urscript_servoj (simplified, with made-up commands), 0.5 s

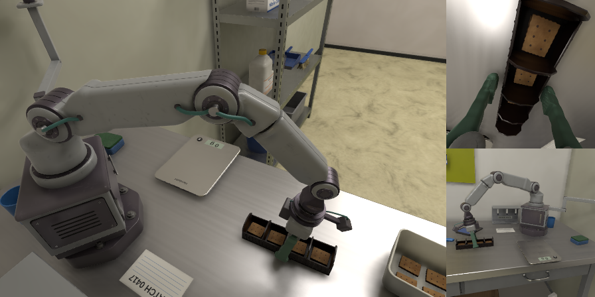R joints 35 75 63 4 52 15, 407 -266 26, -11 15 -98, -79 -61 0, 73. Camera 146 -522 594, 30 71 -64, 91 -42 -4
servoj([0.6051, 1.3116, 1.0991, 0.0736, 0.9117, 0.2619])
rq_move(69)

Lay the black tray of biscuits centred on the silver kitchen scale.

servoj([0.6051, 1.3047, 1.1038, 0.0735, 0.9140, 0.2621])
rq_move(112)
